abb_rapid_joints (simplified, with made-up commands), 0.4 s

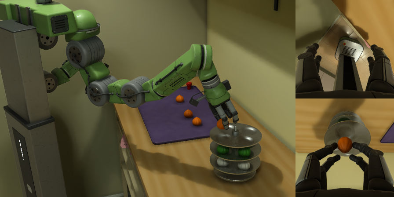R joints 75 27 59 42 137 150 -12, 301 -727 1068, 35 -15 -93, 41 91 0, 35, tips 18 -25 146, 18 26 146, -18 20 145, -18 -20 145. L joints -1 -57 88 87 107 162 -144, 344 192 901, 0 0 -100, 31 -95 0, 126, tips 18 74 147, 18 -74 147, -18 -74 147, -18 74 147. Torso joints 675. Base. Camera -632 -1531 1663, 55 74 -38, 78 -62 -6
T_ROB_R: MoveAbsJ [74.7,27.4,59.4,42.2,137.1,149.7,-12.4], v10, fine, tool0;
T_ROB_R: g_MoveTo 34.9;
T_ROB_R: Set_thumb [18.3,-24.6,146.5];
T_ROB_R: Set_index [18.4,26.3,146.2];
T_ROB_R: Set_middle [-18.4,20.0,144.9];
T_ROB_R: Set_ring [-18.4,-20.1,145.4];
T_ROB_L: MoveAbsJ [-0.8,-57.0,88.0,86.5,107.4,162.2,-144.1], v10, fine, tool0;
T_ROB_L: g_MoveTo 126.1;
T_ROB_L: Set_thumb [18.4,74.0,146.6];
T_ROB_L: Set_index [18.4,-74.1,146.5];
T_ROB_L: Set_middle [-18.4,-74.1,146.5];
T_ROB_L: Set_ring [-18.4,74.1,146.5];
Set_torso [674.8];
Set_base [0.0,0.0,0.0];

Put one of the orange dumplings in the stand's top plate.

T_ROB_R: MoveAbsJ [74.7,26.1,57.8,44.3,138.4,147.9,-11.3], v30, fine, tool0;
T_ROB_R: g_MoveTo 20.1;
T_ROB_R: Set_thumb [18.3,-21.2,145.6];
T_ROB_R: Set_index [17.4,21.9,145.2];
T_ROB_R: Set_middle [-18.4,19.9,145.0];
T_ROB_R: Set_ring [-18.4,-20.8,145.5];
